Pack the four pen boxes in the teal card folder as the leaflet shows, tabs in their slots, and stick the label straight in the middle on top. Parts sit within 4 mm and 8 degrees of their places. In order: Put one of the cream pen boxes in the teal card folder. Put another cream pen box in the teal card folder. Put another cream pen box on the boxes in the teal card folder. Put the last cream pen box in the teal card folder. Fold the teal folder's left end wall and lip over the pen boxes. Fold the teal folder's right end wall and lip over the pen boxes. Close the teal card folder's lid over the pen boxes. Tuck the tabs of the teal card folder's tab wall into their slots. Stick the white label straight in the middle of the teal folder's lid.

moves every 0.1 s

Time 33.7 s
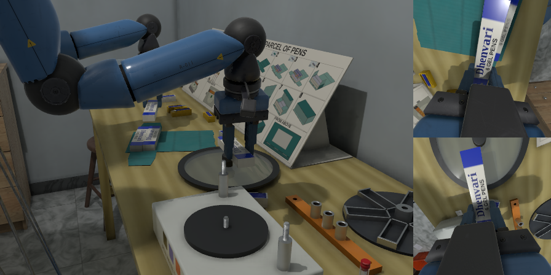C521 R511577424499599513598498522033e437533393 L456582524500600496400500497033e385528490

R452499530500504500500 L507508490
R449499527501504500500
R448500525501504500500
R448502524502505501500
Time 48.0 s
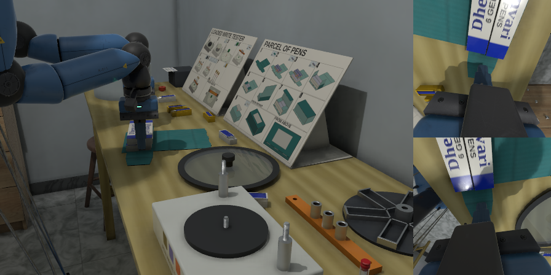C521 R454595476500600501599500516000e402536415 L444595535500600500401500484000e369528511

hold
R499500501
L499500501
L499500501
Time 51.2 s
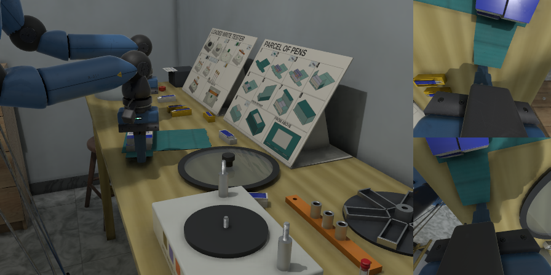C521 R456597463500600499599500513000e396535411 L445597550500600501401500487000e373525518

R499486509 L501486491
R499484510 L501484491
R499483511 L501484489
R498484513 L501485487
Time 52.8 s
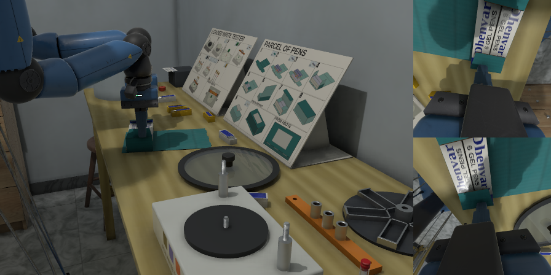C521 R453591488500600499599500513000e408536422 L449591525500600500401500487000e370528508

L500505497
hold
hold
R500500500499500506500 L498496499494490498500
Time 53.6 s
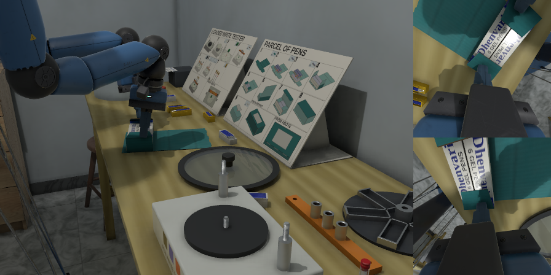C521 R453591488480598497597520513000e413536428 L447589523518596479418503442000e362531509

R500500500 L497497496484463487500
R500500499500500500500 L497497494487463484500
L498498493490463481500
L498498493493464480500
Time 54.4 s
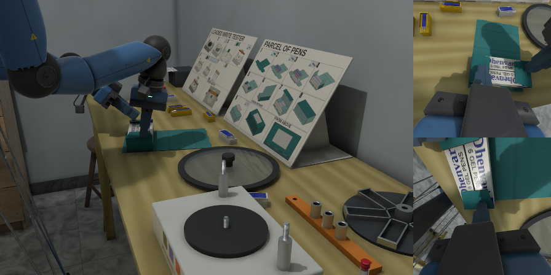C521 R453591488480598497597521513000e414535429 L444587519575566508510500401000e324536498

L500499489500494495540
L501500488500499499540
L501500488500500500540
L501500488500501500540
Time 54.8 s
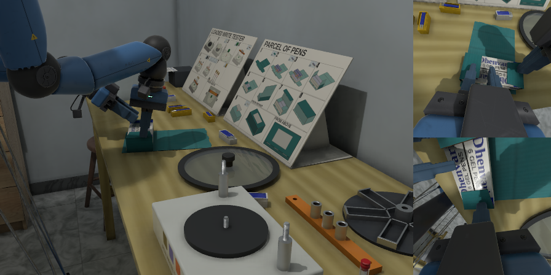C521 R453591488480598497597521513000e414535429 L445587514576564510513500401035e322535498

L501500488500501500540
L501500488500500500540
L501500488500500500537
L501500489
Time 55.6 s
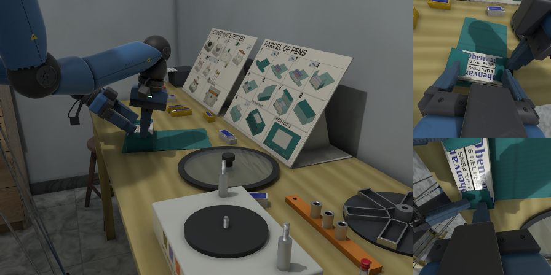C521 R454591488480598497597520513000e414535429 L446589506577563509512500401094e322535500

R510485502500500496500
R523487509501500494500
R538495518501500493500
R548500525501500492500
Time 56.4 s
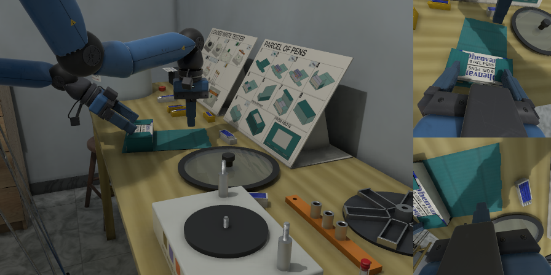C521 R488590505499600499599501513000e431529447 L445589506577563510512500401094e322535500

R544516524
R536514520
R526510514
R514506508
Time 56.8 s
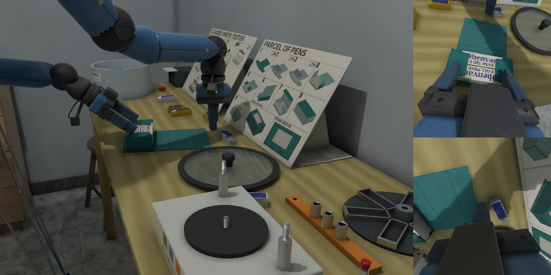C521 R502595513499600499599501513000e446517459 L446589506577563510512500401094e322535500

hold
hold
R497510501500499499500
R496519503501498499500
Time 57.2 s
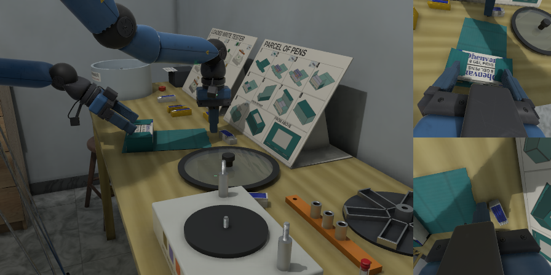C521 R502599513500600500599500514000e447516460 L445589506577563510512500401094e322535500

R497517502
R499510501
R497505500
R495502500
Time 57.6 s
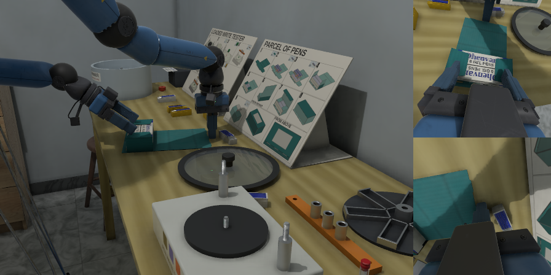C521 R501602514501600500599499515000e447516461 L445589506577563509512500401094e322535500

R495502499
R496501499
R496498499
R497495499
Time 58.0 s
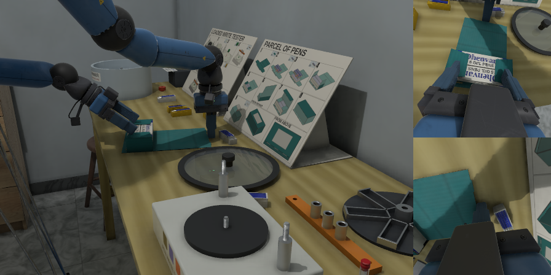C521 R500601514501600501599499515000e446517460 L446589506577563509512500401094e322535500

R500496499
R503499500
R503503500
R501506500
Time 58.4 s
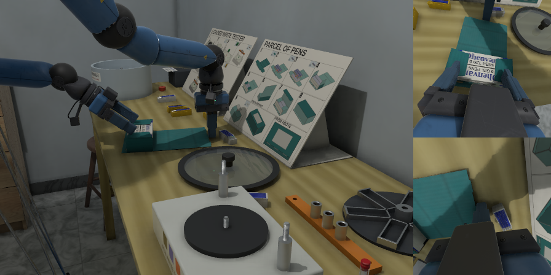C521 R501602514501600500599499515000e447516461 L445589506577563510512500401094e322535500

R498505500
R495501500
R495498500
R496494499
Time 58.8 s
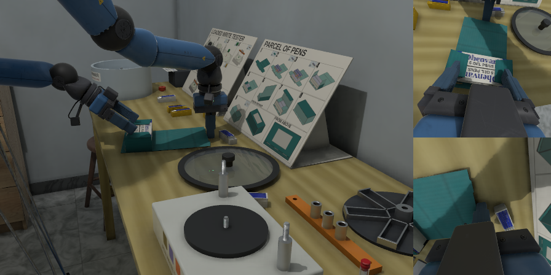C521 R500601514501600501599499515000e446517460 L446589506577563509512500401094e322535500

R497491499
R497491499
R496490499
R495488499
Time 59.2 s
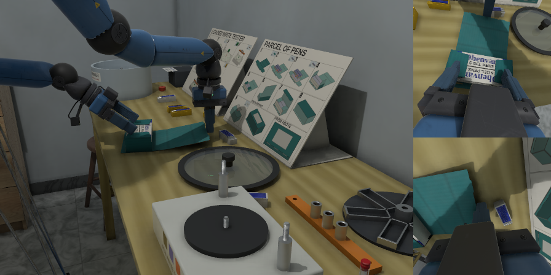C521 R499597513501600501599499515000e444519458 L446589506577563509512500401094e322535500

R494486499
R493484499
R490482499503500501500
R488480498507500502500
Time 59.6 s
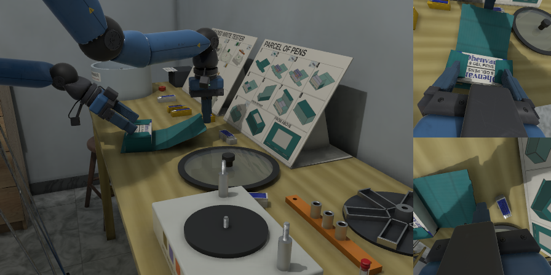C521 R497588513501600504599498514000e441522455 L446589506577563509512500401094e322535500

R485479497510500503500
R483479497511500503500
R481481496511500503500
R479483496511499502540
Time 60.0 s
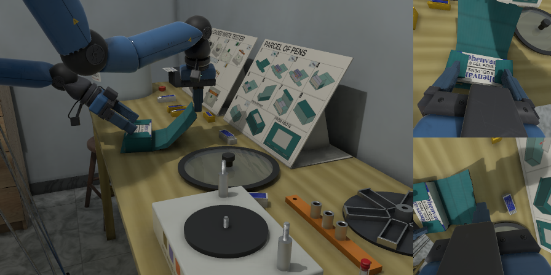C521 R490579512498598521599499514000e434528446 L445589506577563509512500401094e322535500

R478486496510499502540
R478489496508500502540
R479493496506500502540
R481496497505500502540
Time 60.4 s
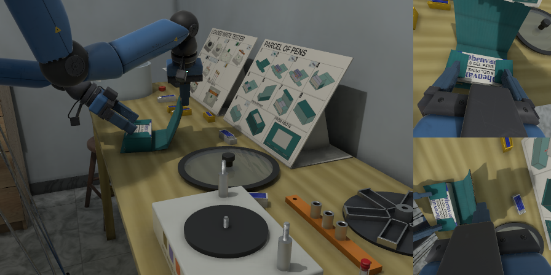C521 R480574511497594533599499514002e426532439 L445589506577563509512500401094e322535500

R489499498503500501540
R496501499500500501540
R500500500500500501540
R501500500500499500540
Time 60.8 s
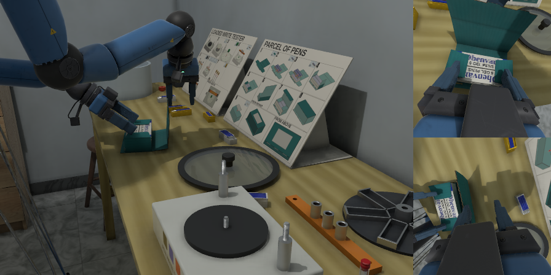C521 R479574510496594534599499514059e424533437 L445589506577563509512500401094e322535500

R500501500500499500540
R500501500500500500528
R500500500
hold
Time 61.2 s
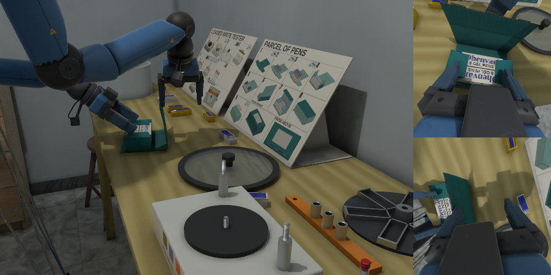C521 R479574510496594534599499515094e424533437 L445589506577563509512500401094e322535500

hold
R500503500
R501514501
R503527501
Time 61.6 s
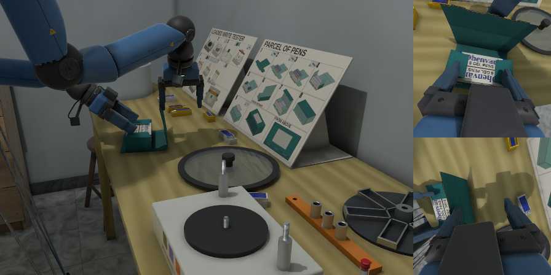C521 R479578510496594534599499515094e423533436 L445589506577563509512500401094e322535500

R506537501
R508542501
R508541501
R507536501
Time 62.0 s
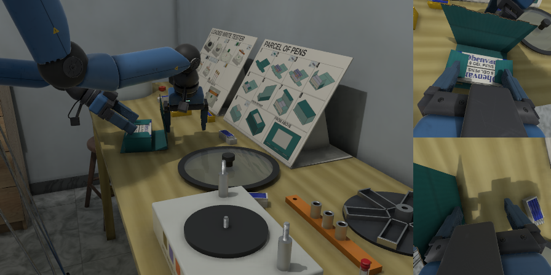C521 R482596511495594534599500515094e425533437 L445589506577563509512500401094e322535500

R503524501
R499513500
R497505500
R496501499
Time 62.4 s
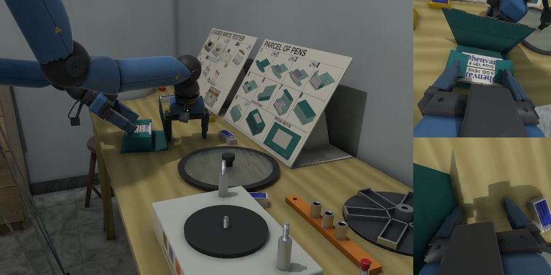C521 R482601511496594534599499515093e426532438 L446589506577563509512500401094e322535500

R497495500
R496491499
R495489499
R493488499
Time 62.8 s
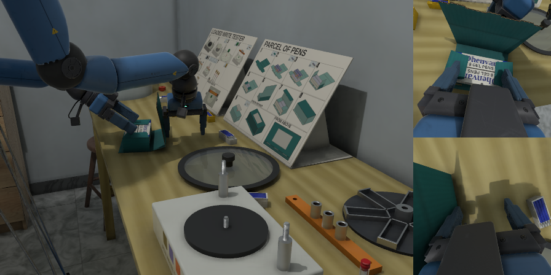C521 R481597510496594534599499515093e424533437 L446589506577563509512500401094e322535500

R493488500
R491490500
R487493499
R485495498
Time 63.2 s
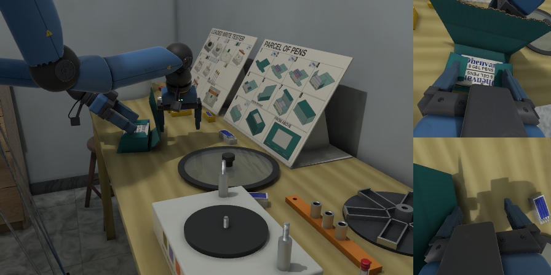C521 R476593510496594534599498515093e422534435 L446589506577563509512500401094e322535500

R490498499
hold
R497502500
hold
R496502500
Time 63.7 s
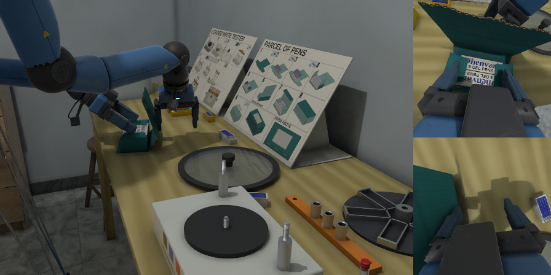C521 R475592510496594534599499515093e420534434 L446589506577563509512500401094e322535500

R492501497500502501500
R486501494500504501500
R482503494499503500500
R481504495
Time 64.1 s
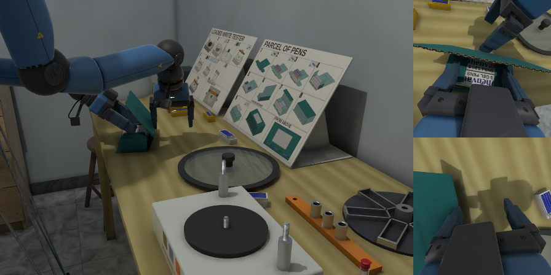C521 R471590509497594535599499510092e417535431 L446589506577563509512500401094e322535500

R487503496
R494501497
R495498498
R493496497
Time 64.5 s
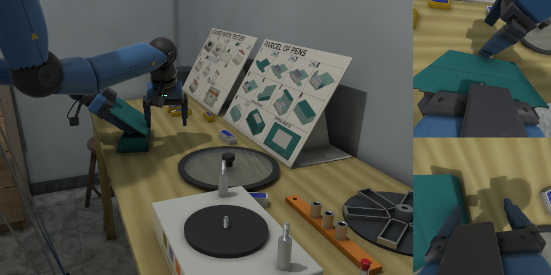C521 R468589508498594535600499510092e415535429 L445589506577563509512500401094e321535500

R493499498
R494503499
hold
R497503499
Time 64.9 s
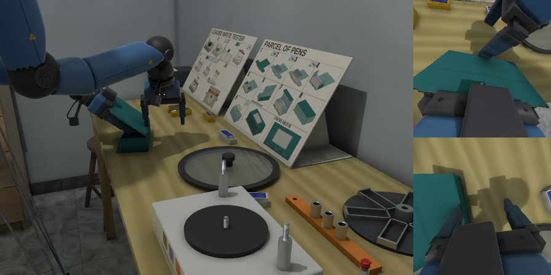C521 R467589508498594535599498510092e414535429 L445589505577563509512500401094e321535500

hold
R497503499
L501505501
L495500501500500502500
R497504499 L488496500
L483494499500500501500
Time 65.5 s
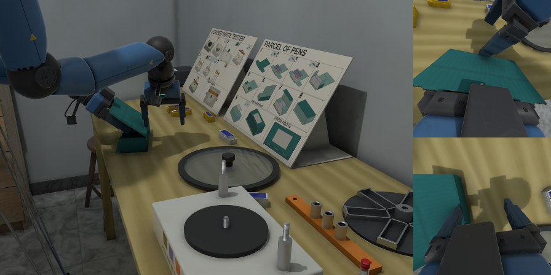C521 R466589508497594534599499510093e414536429 L442588505576564508511500401094e319535500

R498504499 L478495498
R498505499 L471496499500502503500
R498505499 L466497501500505506500
R498506499 L463497505500508509500
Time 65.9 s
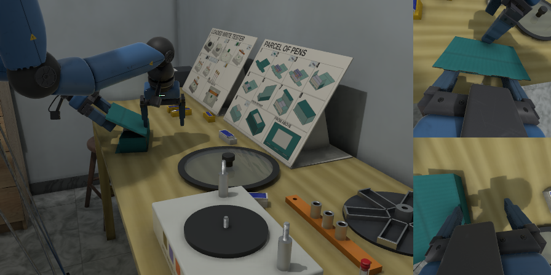C521 R466589508497594534599500510093e414535429 L430587505573568506507500400094e308533499

R498506499 L462496509500512511500
R498507499 L468495512500517512500
R498507499 L476496515501522512500
R499507499 L485496519503529511500
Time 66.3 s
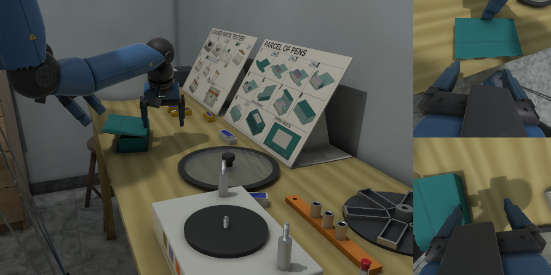C521 R466590508497594535599500510093e414535429 L415585510560579489482500402094e305531490

L491496523504536511500
L501495524505540509500
L511495521507541506500
L523497515508540504500
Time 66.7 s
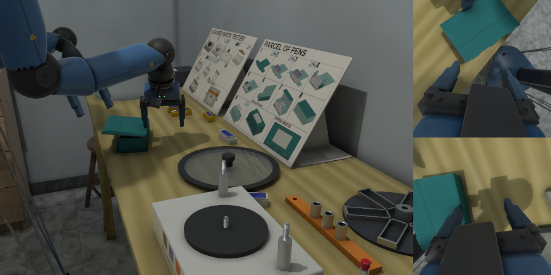C521 R466590508496594534599500510093e414535429 L415582519537587468431503428094e326536495

L533498508509537503500
L540499501509533501500
R499507499 L543501496508529499500
L540502494507522498500
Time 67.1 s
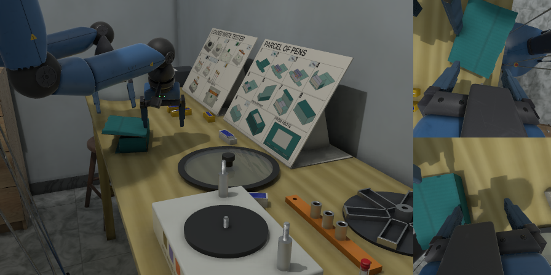C521 R466590508496594534599501511093e414535429 L432582520517592465404508473094e349535507

L534502494505516497500
L525503496503510497500
L517504498
L510503500
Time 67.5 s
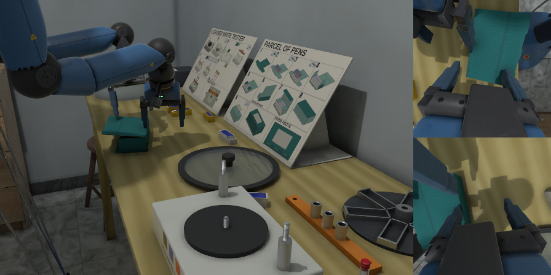C521 R466590508496594534599501511093e414535429 L443584518515593467401512490094e360532510

hold
L501500500
hold
hold
